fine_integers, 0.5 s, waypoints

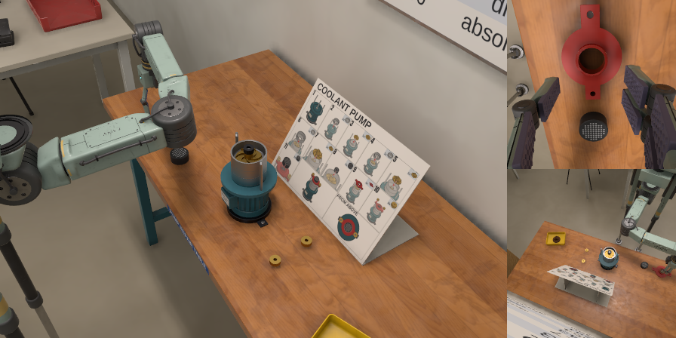R 618 353 857, -1 -1 -100, 100 9 -1, 66. Base. Camera 393 -960 1809, 28 68 -68, 93 -38 0
61771,35271,85734,21149,23198,-165,6576,0,0,0

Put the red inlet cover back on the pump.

61637,35717,84616,20787,23543,-10,6578,8,28,0
